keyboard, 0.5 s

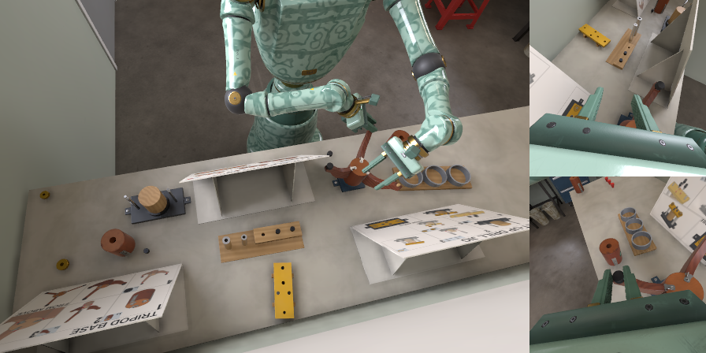R 391 778 557, 78 62 -4, -5 0 -100, 20. L 344 742 346, -62 71 -33, -45 1 89, 50. Base. Camera 966, 4 91 42, 100 -4 0

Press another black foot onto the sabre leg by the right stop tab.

R> a1 r3 s1 x20
